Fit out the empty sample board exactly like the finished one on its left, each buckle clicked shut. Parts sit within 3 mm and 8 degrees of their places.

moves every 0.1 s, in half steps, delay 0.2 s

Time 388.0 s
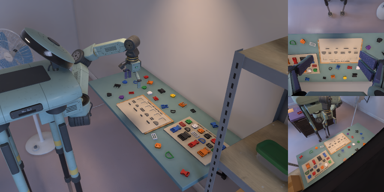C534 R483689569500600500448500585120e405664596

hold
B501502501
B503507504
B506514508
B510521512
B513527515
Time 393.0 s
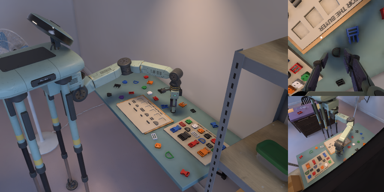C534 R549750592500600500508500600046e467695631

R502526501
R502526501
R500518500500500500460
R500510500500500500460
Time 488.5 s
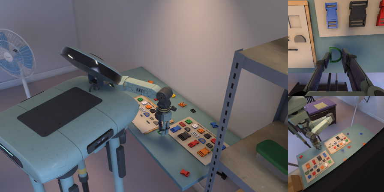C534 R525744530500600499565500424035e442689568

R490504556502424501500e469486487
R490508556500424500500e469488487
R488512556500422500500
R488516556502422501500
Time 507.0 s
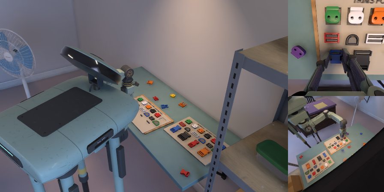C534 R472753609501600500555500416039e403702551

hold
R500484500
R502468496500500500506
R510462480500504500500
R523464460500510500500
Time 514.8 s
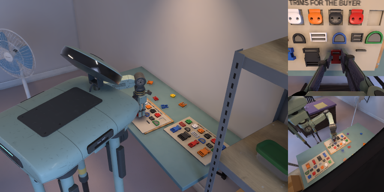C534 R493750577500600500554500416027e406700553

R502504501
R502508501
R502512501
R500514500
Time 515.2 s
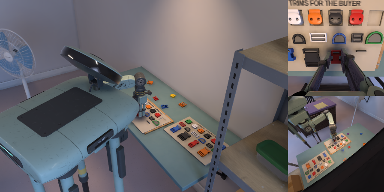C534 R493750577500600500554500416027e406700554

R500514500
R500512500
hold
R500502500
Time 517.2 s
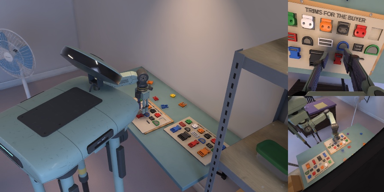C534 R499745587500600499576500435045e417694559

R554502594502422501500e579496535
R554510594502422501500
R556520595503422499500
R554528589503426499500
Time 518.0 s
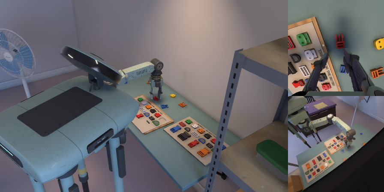C534 R521749625500600499593500536045e451695571

R499502502
hold
R500504500
R501516498
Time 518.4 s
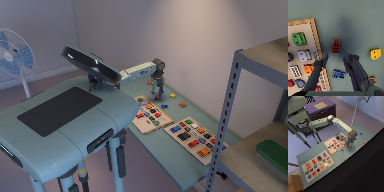C534 R522750627500600500591500542045e452695571

R500528500501502498500
R500526500
R500518500500500500460
R500510500500500500460
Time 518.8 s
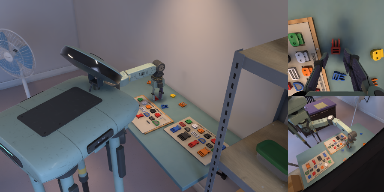C534 R523754627500600501591499541045e451697571

R500506500500500500460
R500502500500500500463
hold
hold
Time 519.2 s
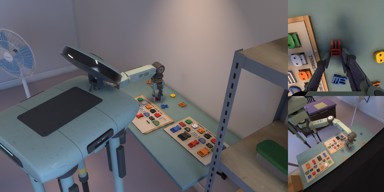C534 R523756627500600500591500541028e451698571

R500484500
R497470497500502500500
R485462483500512500500
R471464464500524500500
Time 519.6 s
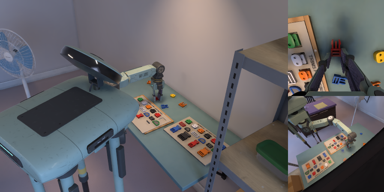C534 R523754627500600501591499541027e451696571

R452462439498542499500
R437464418498556499500
R430478408497564501500
R427492403497566501500e404510465
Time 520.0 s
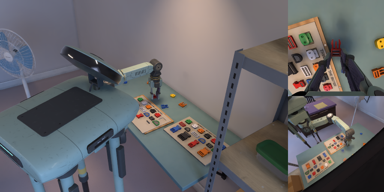C534 R515746617501600501598499519027e435692567

R427500405497566501500e406516459
R428502408497564501500
R427502405497566501500
R429502406497566501500
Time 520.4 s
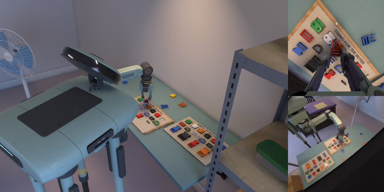C534 R499744596501600501596499471027e414694558

R430516406497564501500
R430530408497562501500
R445528430497550501500
R463520452497534501500
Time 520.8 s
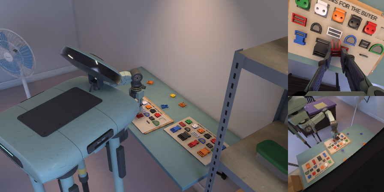C534 R484746576501600501571500429027e396699544

R483512473497518503500
R495504491497506501500
hold
hold
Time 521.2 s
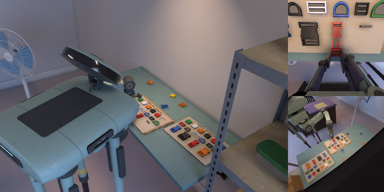C534 R477750567500600500554500416027e392702540

R500508500
R502516501
R500516500
R500512500
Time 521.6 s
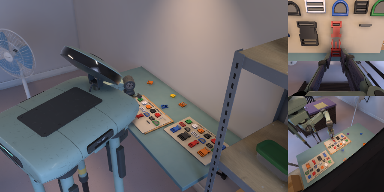C534 R477751567501600500554499416027e392703540

R502508501
R504504502
R508502506
R511500509e510504513
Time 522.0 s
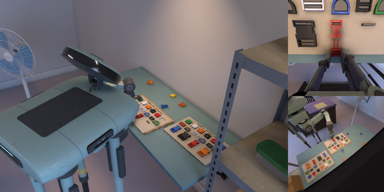C534 R477753567500600500554499416027e392704540

R508500506e507504509
Re503502503
hold
hold
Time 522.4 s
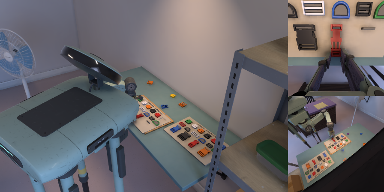C534 R479753568501600499554499416027e393704542

R508500506500502500500
R518500509
R521500511
R519500512
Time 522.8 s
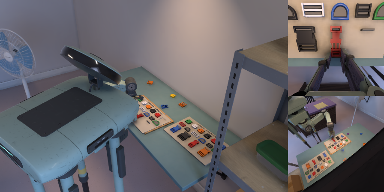C534 R481753569500600499553499415027e395704544

R513500510
R508500506
R507502505
R505502504
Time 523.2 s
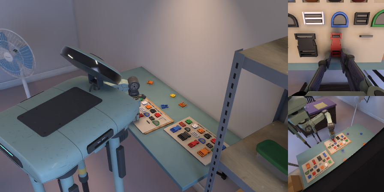C534 R483753571500600499553499415027e398704546

R502502501
R496502498
hold
R498500499
R500500500500500500500
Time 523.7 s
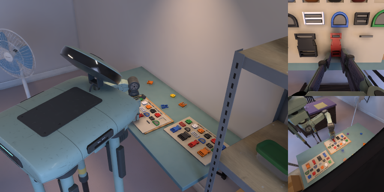C534 R483753571501600500553499415027e397704546

hold
R500500500500500500510
R500500500500500500506
hold
hold
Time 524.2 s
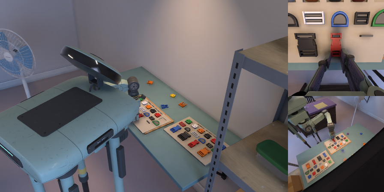C534 R483753571501600500553499415029e397704546

hold
hold
R500484500
R500466500
R500462500
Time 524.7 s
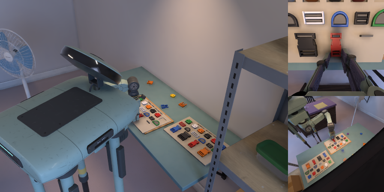C534 R483753571501600500553499415033e397703545

R500468500
R501480498
hold
R500500500
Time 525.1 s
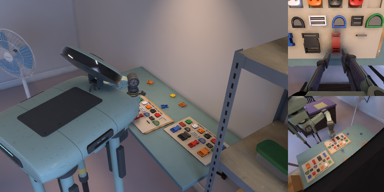C534 R483746571501600500553499415033e397700545

hold
hold
B501502500
B502504500
B504507500
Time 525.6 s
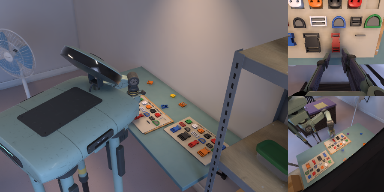C534 R483745571501600500553499415033e397700546

B506510500
B508514500
B510516500
B511519500
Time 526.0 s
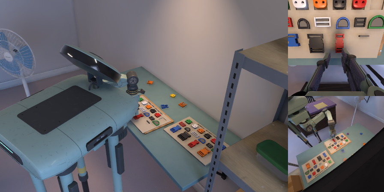C534 R481745575501600500553499415033e395700550

R500500500 B513521500
B514525500
B516527500
B517530500
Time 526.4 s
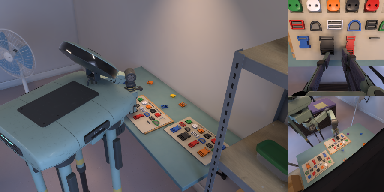C534 R477745585501600500553499415033e391700560

B518531500
B520534500
B522536500
B522537500
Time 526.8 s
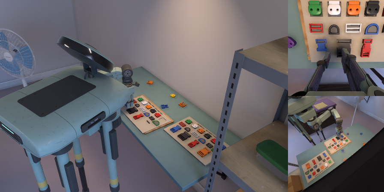C534 R471745600501600500553500415033e386700575

B523539500
B524541499
B525543499
B525542500
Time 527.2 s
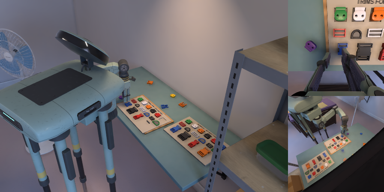C534 R464745618501600500553499415033e378700593

B525544500
B525544500
B526545500
B527546500
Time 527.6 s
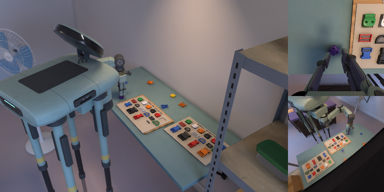C534 R456745638501600500553499415033e370700613

B527545500
B527545500
B527545500
B526545500
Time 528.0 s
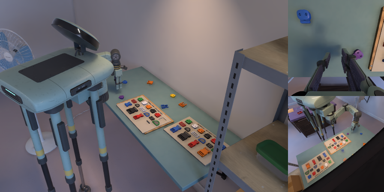C534 R448745659501600500553499415033e362700634

B526545500
B525544500
B525543500
B524541500
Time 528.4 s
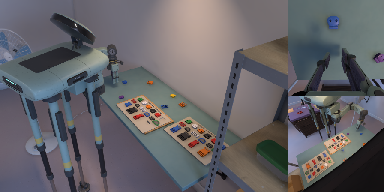C534 R439745680501600500553499415033e353700655

B523539500
B523538499
B522536499
B520534500
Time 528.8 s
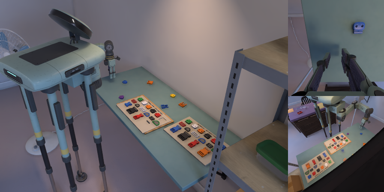C534 R432745699501600500553499415033e346700674

B519533500
B518531500
B516528500
B515525500
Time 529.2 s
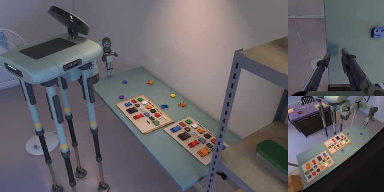C534 R426745714501600500553499415033e340700689

B513522500
B512520500
B510517500
B508515500
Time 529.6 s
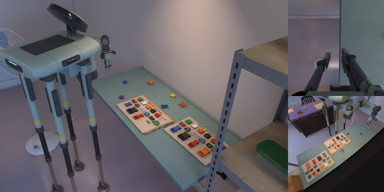C534 R422746725501600500553499415033e336700700

B507512500
B505509500
B503505500
hold
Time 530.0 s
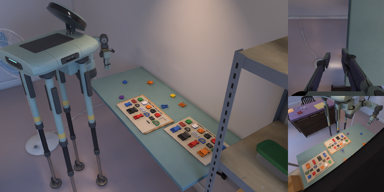C534 R419745731501600500553499415033e334700706

hold
hold
hold
R514494486500500500519
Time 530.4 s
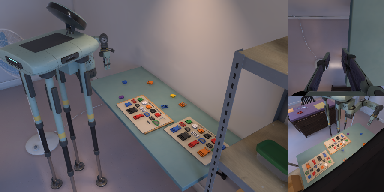C534 R419745731501600500553499415033e333700706

R532490470
R553492450
R570496434500498500500
R578500426
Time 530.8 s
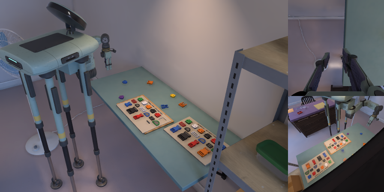C534 R426744725501600500553500415045e337697710

R577500428
R578504426
R579508424500498500500
R576520425
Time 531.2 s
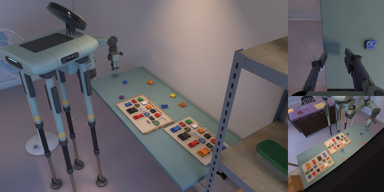C534 R443744709500600500554500416052e353690719

R575528429
R560526443e586496527
R542518461e560502518
R521508481
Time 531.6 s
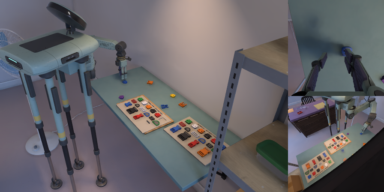C534 R458749694499600501554501416052e374686727

R506502496498498499500
hold
hold
R503504493
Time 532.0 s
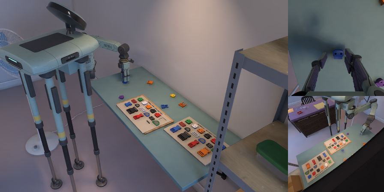C534 R461750692500600500555500417052e378686728

R505508487501500498500
R504514491
R502518496
R500516500
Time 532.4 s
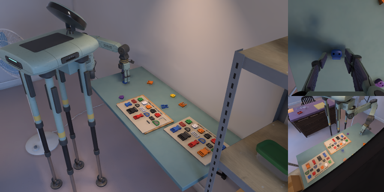C534 R461752690500600500555500417052e379686728

R500512500498500499460
R500508500500500500460
R500506500500500500460
R500502500500500500460
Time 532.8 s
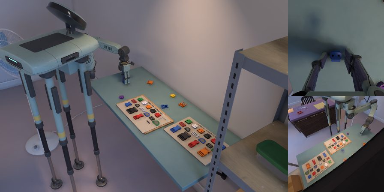C534 R461755690500600500555500417047e380688729

R499500502500500500460
hold
R500500500
hold
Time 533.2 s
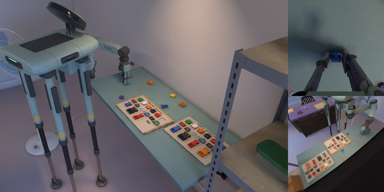C534 R461755690500600500555500416035e379688729

hold
hold
R500484500
R502470496500502500500
R510462480500514500500
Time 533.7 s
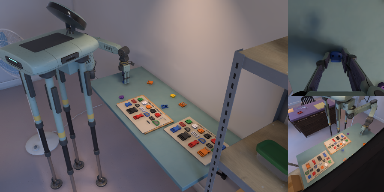C534 R461755690500600500555500416035e379687729

R521464459500530500500
R537468431500550500500
R551472408500568500500
R555484397500576500500
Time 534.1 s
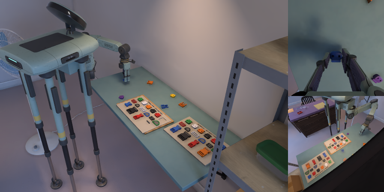C534 R465747684501600500541500409035e389684729

R556494395500578500500
R555500397498576499500e636516480
R555502397498576499500
R555502397498576499500
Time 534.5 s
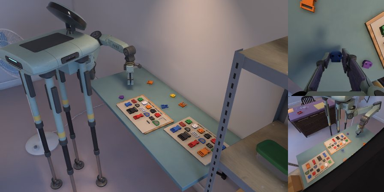C534 R477744662500600501485501401035e418684727

R555500397498576499500
R553500397498576499500
R556500395498576499500
R555500397499576497500
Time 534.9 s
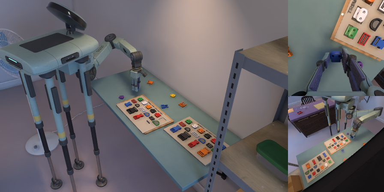C534 R489744639499600500433499425035e446686715

R555500399499576497500
R555500397498576499500
R558502396498576499500
R557500398499576497500
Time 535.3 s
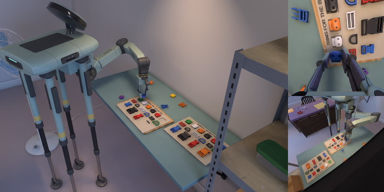C534 R501744617499600500403499475035e467689696

R557500398499578497500
R556500395499576497500
R558502396499576497500
R557512398499576497500
